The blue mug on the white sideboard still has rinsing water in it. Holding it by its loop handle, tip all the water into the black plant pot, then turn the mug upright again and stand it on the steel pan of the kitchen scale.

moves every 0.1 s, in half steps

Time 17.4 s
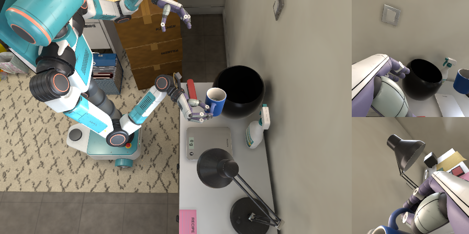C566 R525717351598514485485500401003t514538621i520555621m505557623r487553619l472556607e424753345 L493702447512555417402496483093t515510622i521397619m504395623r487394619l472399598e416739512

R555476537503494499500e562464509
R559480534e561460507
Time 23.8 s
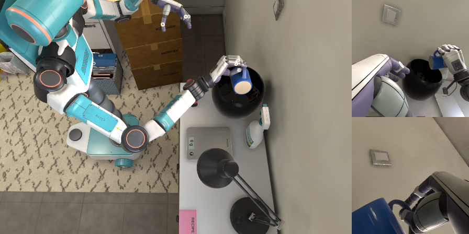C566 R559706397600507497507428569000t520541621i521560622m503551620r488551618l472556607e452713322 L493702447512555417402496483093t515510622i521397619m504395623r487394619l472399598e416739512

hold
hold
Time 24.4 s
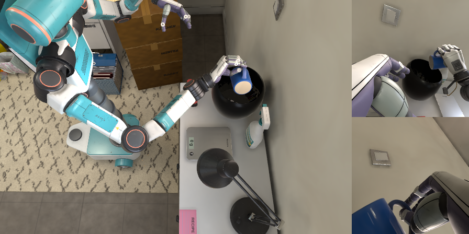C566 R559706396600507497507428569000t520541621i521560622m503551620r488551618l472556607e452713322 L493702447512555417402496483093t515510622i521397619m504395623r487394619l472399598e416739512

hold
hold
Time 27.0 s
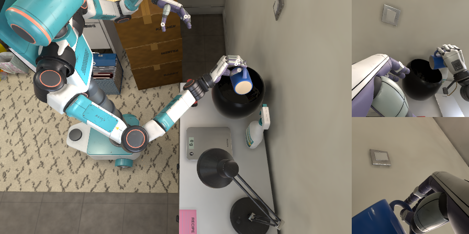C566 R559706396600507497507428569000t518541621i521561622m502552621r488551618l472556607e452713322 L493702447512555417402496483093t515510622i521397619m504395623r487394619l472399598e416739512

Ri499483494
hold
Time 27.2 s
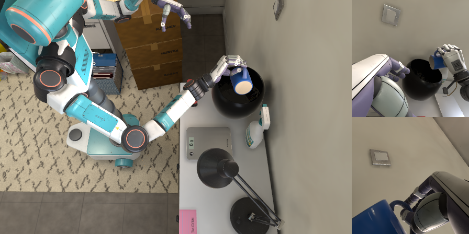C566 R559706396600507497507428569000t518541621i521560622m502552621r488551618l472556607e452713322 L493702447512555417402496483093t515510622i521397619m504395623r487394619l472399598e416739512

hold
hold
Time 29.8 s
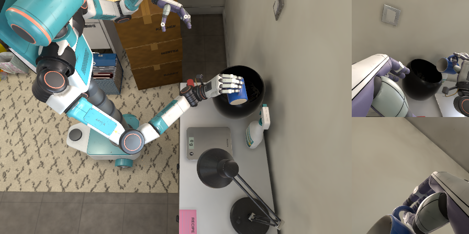C566 R553706378600498500498402483002t512540621i522556621m503557623r488552619l472556607e445729327 L493702447512555417402496483093t515510622i521397619m504395623r487394619l472399598e416739512

R484502484537502495500i499488496m502485493e494518517
R483500486537504497500e494518517
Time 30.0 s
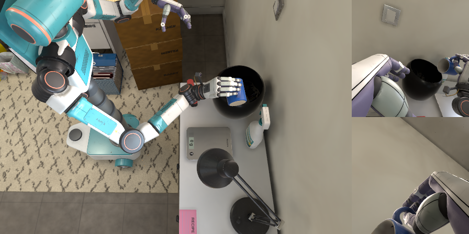C566 R551706376600497499497405469002t511539621i522555621m504557623r488553619l472556607e444731329 L493702447512555417402496483093t515510622i521397619m504395623r487394619l472399598e416739512

R479498481536506499500t498524488i499491497m501486493r501496498e491518514
R467500464538504500500i498492497m499487493e479520493
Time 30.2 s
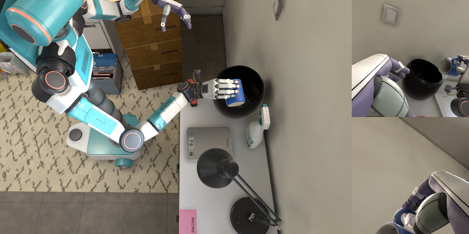C566 R549706374600497496496410456001t509539621i522554621m506557624r487554619l472556607e443733330 L493702447512555417402496483093t515510622i521397619m504395623r487394619l472399598e416739512

R455504444537502501500t501525488i498494498m499488494r501494498e465520472
R452510432537502503500e458518461
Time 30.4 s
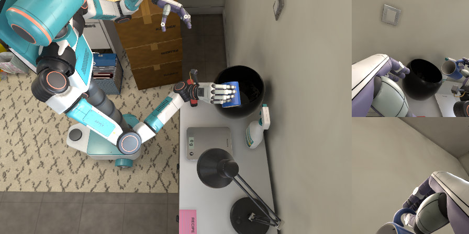C566 R544706368600498495496418443002t509539621i521554621m504557624r488554619l472556607e439736327 L493702447512555417402495483093t515510622i521397619m504395623r487394619l472399598e416739512

R455516431537502503500t502525488i499492497m501486493e457514463
R459526432537500503500e456514467
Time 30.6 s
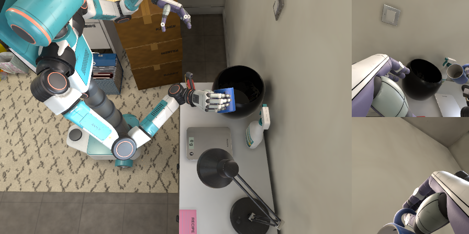C566 R539708360600501495497427432002t509539621i521554621m506557624r487554620l472556607e434738323 L493702447512555417402496483093t515510622i521397619m504395623r487394619l472399598e416739512

R463532431537500503500t504525488m499487493e457514469
R469540433539502504500e460514475
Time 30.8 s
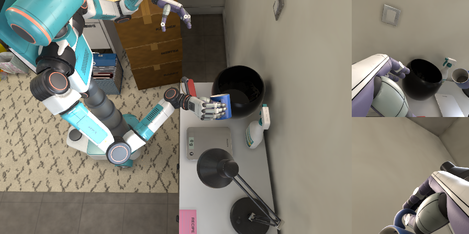C566 R535712352600503495498437422002t509538621i520553620m506557624r487555620l472556607e429739319 L493702447512555417402496483093t515510622i521397619m504395623r487394619l472399598e416739512

R474546437539502504500e462512480
R479554443537502503500t506525488m500486493e464510482
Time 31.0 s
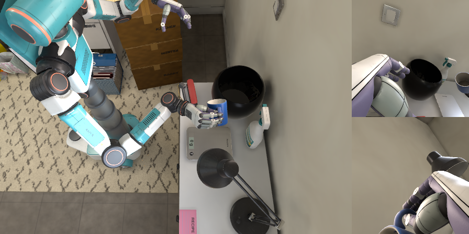C566 R532717345600505495499449414002t508539621i520553620m504557623r487555620l472556607e424741317 L493702447512555417402496483093t515510622i521397619m504395623r487394619l472399598e416739512

R482560444537502503500e465510485
R485566449539502504500t508526488i500494498m502485492r501493497e468512490
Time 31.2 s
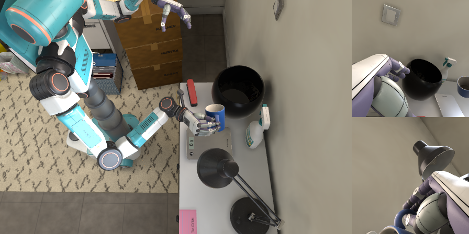C566 R531723339600507496499461408001t508538621i520553620m502557623r487555620l472556607e420742315 L493702447512555417402496483093t515510622i521397619m504395623r487394619l472399598e416739512

R487568454539502504500e471512493
R492572460537502503500t509526488e473510498
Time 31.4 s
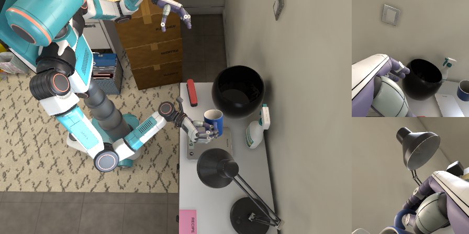C566 R529731334600509497499475403002t509538621i521553620m508557623r487555620l472556607e416744314 L493702447512555417402496483093t515510622i521397619m504395623r487394619l472399598e416739512

R495574463537502503500t509526487i500495498m497487494r501492496e477510501
R497576470539502504500t511527487m496488495r501491496e480512504
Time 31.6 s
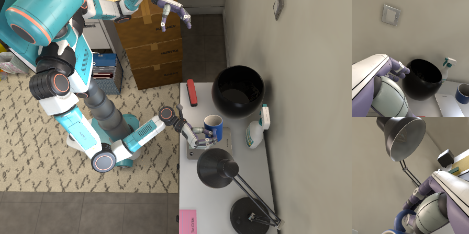C566 R529739330599511497499489401001t509538621i521552620m508557623r487556620l472556607e413745314 L493702447512555417402496483093t515510622i521397619m504395623r487394619l472399598e416739512

R498578474537500503500e482512505
R498576480528500503500m500485493e486510506
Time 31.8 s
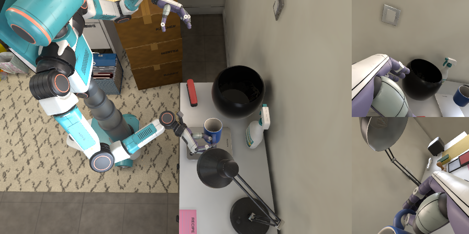C566 R529748327599512499499503400002t509538621i521553620m505557624r487554619l472556607e411746315 L493702447512555417402496483093t515510622i521397619m504395623r487394619l472399598e416739512

R499572485520502502500e491508508
R501566490t512527487m500485492
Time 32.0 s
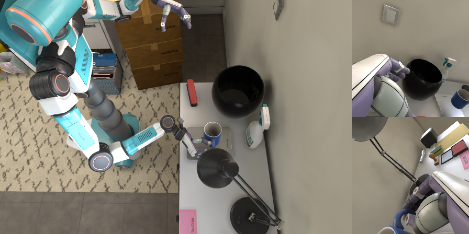C566 R529756325599513499498510401002t510538621i521553620m505557624r487554619l472556607e410747316 L493702447512555417402496483093t515510622i521397619m504395623r487394619l472399598e416739512

R502558494504500501500
R501546498
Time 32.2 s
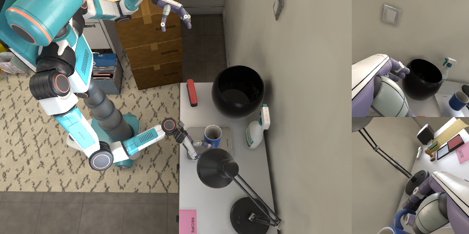C566 R529762324599513500498512401002t510538621i521553620m505557624r487554619l472556607e410748318 L493702447512555417402496483093t515510622i521397619m504395623r487394619l472399598e416739512

R500534500t513527486
R500518500
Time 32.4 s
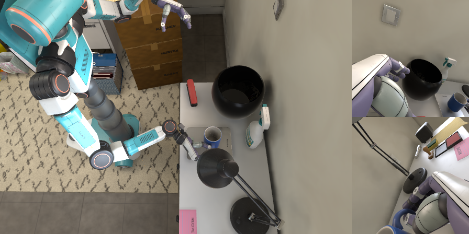C566 R529766324599514500498512401002t510538621i521553620m505557623r487554619l472556607e410749319 L493702447512555417402496483093t515510622i521397619m504395623r487394619l472399598e416739512

hold
R498500499502500501500t514528486i499495499m500485492
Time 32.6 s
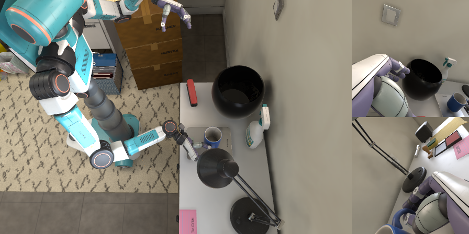C566 R529767324599514500498512401002t511538621i521554621m505556623r487553619l472556607e410749319 L493702447512555417402496483093t515510622i521397619m504395623r487394619l472399598e416739512

hold
hold
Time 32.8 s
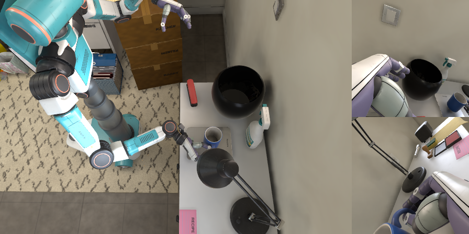C566 R529767324599514500498512401002t512538621i521554621m504556623r487552619l472556607e410749319 L493702447512555417402496483093t515510622i521397619m504395623r487394619l472399598e416739512

R500506500
R501512498
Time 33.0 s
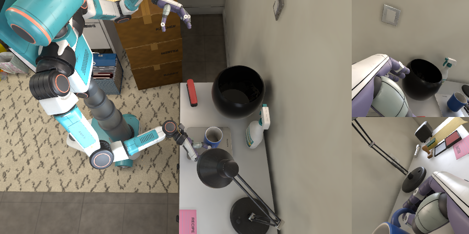C566 R529767324599514500498512401002t512538621i521554621m504556623r487552618l472556607e410749319 L493702447512555417402496483093t515510622i521397619m504395623r487394619l472399598e416739512

R500516500
R500516500t514528486i500494498m501485492
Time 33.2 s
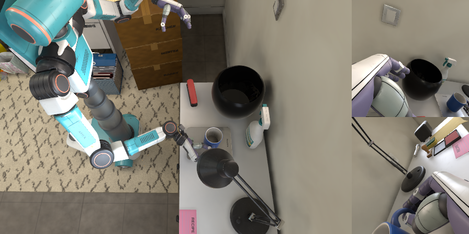C566 R529769324599514500498512401002t512538621i521554621m504556623r487552618l472556607e410750320 L493702447512555417402496483093t515510622i521397619m504395623r487394619l472399598e416739512

R500516500
R501516498
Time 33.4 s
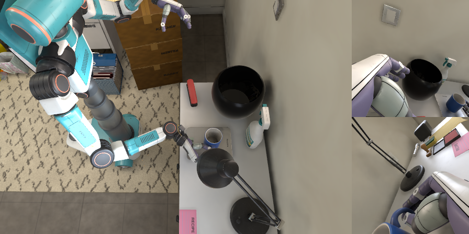C566 R529770324599514500498512401002t514538622i521554621m509556623r487552618l472556607e410750320 L493702447512555417402496483093t515510622i521397619m504395623r487394619l472399598e416739512

R501516498t513528485m496484491
R500514500
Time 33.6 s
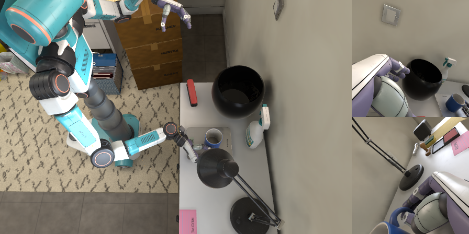C566 R530772324599514500498512401002t515538622i521555621m509556623r487551618l472556607e410750321 L493702447512555417402496483093t515510622i521397619m504395623r487394619l472399598e416739512

R500508500
R500504500
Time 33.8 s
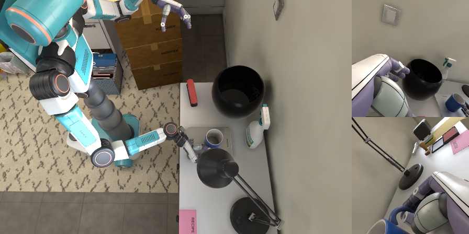C566 R530773324599514500498512401002t516539622i521555621m505556623r488550618l472556607e410750321 L493702447512555417402496483093t515510622i521397619m504395623r487394619l472399598e416739512

hold
hold
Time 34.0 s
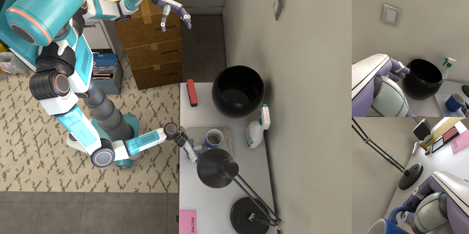C566 R530773324599514500498512401002t516539622i521556621m505556623r488550617l472556607e410750321 L493702447512555417402496483093t515510622i521397619m504395623r487394619l472399598e416739512

Rt508520490i499494498m500488494r501498499l501499500
Rt503507497i500498499m500496498r500499500l500500501
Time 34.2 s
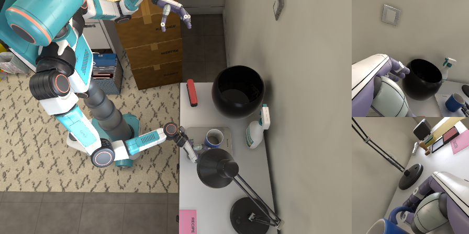C566 R530773324599514500498512401002t516539622i521556621m505556623r488550617l472555607e410750321 L493702447512555417402496483093t515510622i521397619m504395623r487394619l472399598e416739512

Rt500499500i500501500m500501500r500501500
Rl499501500
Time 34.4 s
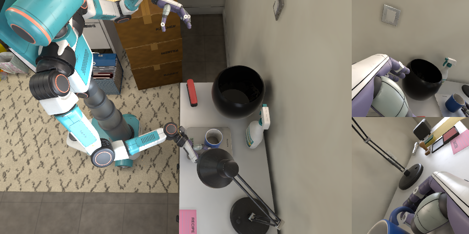C566 R530773324599514500498512401004t516537622i521556621m505557623r487551618l472556607e410750321 L493702447512555417402496483093t515510622i521397619m504395623r487394619l472399598e416739512

Rt501500500m500501500r500501499l499503500
Rt501500500i500501501l499503500
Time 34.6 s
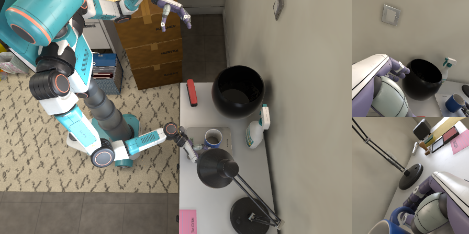C566 R530773324599514500498512401006t515536622i521557621m505558623r487552618l472556607e410750321 L493702447512555417402496483093t515510622i521397619m504395623r487394619l472399598e416739512

Rt501498500i500503501m500503500r500503500l501500499
Rt500493499i500507501m500507499r500508501l500507500
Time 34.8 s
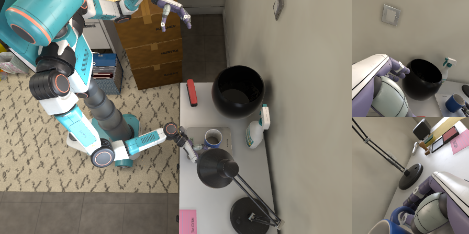C566 R530773324599514500498512401008t516536622i521558622m505559623r487553618l471558607e410750321 L493702447512555417402496483093t515510622i521397619m504395623r487394619l472399598e416739512

Rt500491500i500508501m499509499r500514501l500508501
Rt499494500m499506500r500510501l499510501
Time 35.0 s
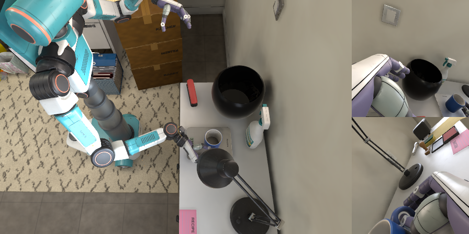C566 R530773324599514500498512401017t516532621i521563623m505564623r487559618l471562608e410750321 L493702447512555417402496483093t515510622i521397619m504395623r487394619l472399598e416739512

Ri500503500m499502500r500507501l501506500
hold
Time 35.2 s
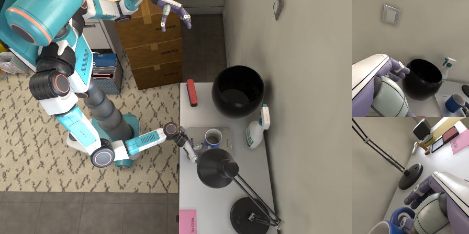C566 R530773324599514500498513401022t516529622i521566623m504567623r487565619l471567608e410750321 L493702447512555417402496483093t515510622i521397619m504395623r487394619l472399598e416739512

Rl501502500
Rr500501500l501500500
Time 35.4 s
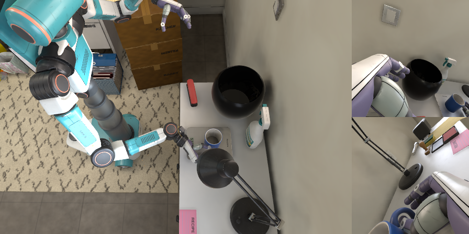C566 R530773324599514500498513401022t515529622i521566623m504566623r487566619l472568608e410750321 L493702447512555417402496483093t515510622i521397619m504395623r487394619l472399598e416739512

hold
Rl500499500
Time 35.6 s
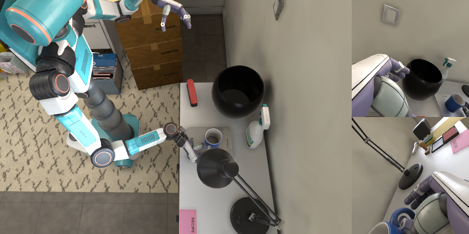C566 R530773324599514500498513401022t515529622i521566623m504566623r487566619l473568608e410750321 L493702447512555417402496483093t515510622i521397619m504395623r487394619l472399598e416739512

hold
R496502499
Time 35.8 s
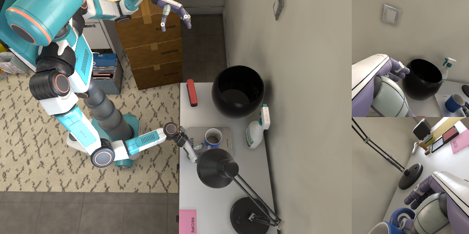C566 R530773324599514500498512401022t515529622i521566623m504566623r487566619l473568608e410750321 L493702447512555417402496483093t515510622i521397619m504395623r487394619l472399598e416739512

R480500498
R461496498
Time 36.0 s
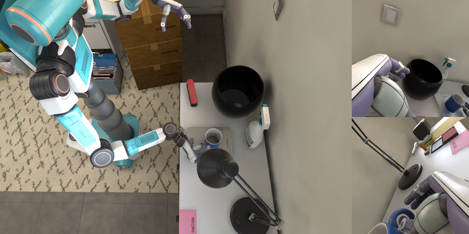C566 R528773323599514500498512401023t515529622i521566623m504566623r487566619l472568608e408751320 L493702447512555417402496483093t515510622i521397619m504395623r487394619l472399598e416739512

R444492497e456494467
R434488496e448490460
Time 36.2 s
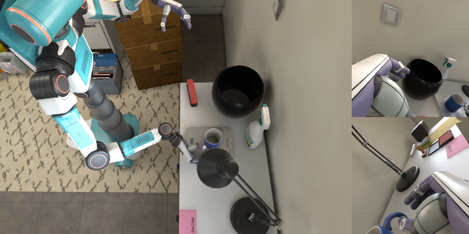C566 R522772323599514500498513401023t515529622i521566623m504566623r487566619l472568608e404750317 L493702447512555417402496483093t515510622i521397619m504395623r487394619l472399598e416739512

R432482497e445488461
R433474499e448486465
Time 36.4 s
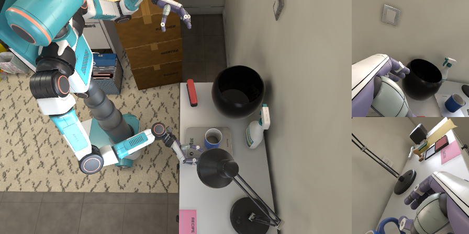C566 R514770323599514500498512401023t515529622i521566623m504566623r487566619l472568608e397749313 L493702447512555417402496483093t515510622i521397619m504395623r487394619l472399598e416739512

R439462501e455482464
R445454501
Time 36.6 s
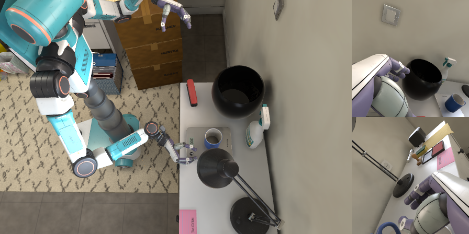C566 R507766323599514500498513401023t515529622i521566623m504566623r487566619l472568608e392747309 L493702447512555417402496483093t515510622i521397619m504395623r487394619l472399598e416739512

R455448502
R463446503
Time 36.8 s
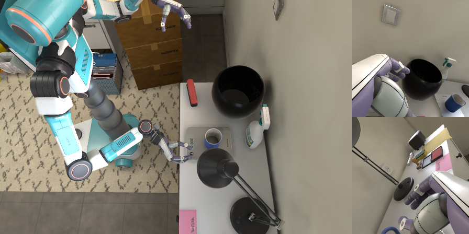C566 R502760323599514500498513401023t515529622i521566623m504566623r487566619l472568608e389745306 L493702447512555417402496483093t515510622i521397619m504395623r487394619l472399598e416739512

R472452503
R480462502
